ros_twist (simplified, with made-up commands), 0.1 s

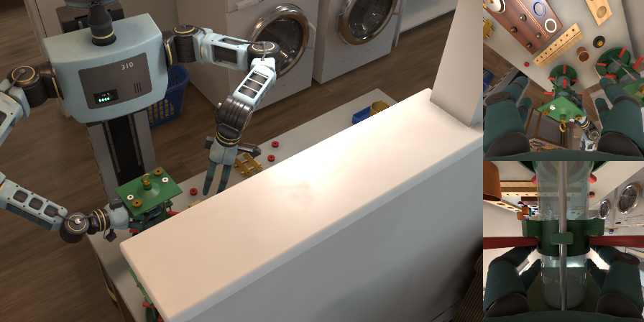R 414 -31 164, -16 95 -27, -99 -17 0, 70, tips 19 -42 131, 19 43 131, -19 39 131, -19 -39 131. L 507 139 303, -13 -22 -97, 87 -50 0, 104, tips 18 60 131, 19 -60 131, -19 -60 131, -19 60 131. Base. Camera 1428 -197 1343, -64 29 -71, 42 91 -2

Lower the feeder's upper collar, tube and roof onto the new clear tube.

right_twist: {linear: {x: 0.004, y: -0.001, z: -0.011}, angular: {x: 0.01, y: 0.05, z: 0.00}}
right_gripper: {position: 0.055}
right_thumb: {thumb_x: 0.000, thumb_y: 0.000, thumb_z: 0.000}
right_index: {index_x: 0.000, index_y: 0.000, index_z: 0.000}
right_middle: {middle_x: 0.000, middle_y: 0.000, middle_z: 0.000}
right_ring: {ring_x: 0.000, ring_y: 0.000, ring_z: 0.000}
left_twist: {linear: {x: 0.000, y: 0.000, z: 0.000}, angular: {x: 0.00, y: 0.00, z: 0.00}}
left_gripper: {position: 0.104}
left_thumb: {thumb_x: 0.000, thumb_y: 0.000, thumb_z: 0.000}
left_index: {index_x: 0.000, index_y: 0.000, index_z: 0.000}
left_middle: {middle_x: 0.000, middle_y: 0.000, middle_z: 0.000}
left_ring: {ring_x: 0.000, ring_y: 0.000, ring_z: 0.000}
cmd_vel: {linear: {x: 0.000, y: 0.000}, angular: {z: 0.00}}
